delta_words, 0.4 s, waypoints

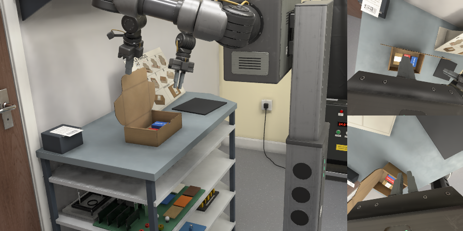R -6 471 1826, -23 95 -23, 88 30 36, 12. L -195 331 1559, -21 94 28, 43 -17 89, 0. Base. Camera 628, -2 32 95, 100 5 0

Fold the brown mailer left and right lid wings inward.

R left 65 up 20 away 5 tipnear 3 ccw 28 tipleft 16 close 9 L up 4 away 46 tipaway 0 B500500500
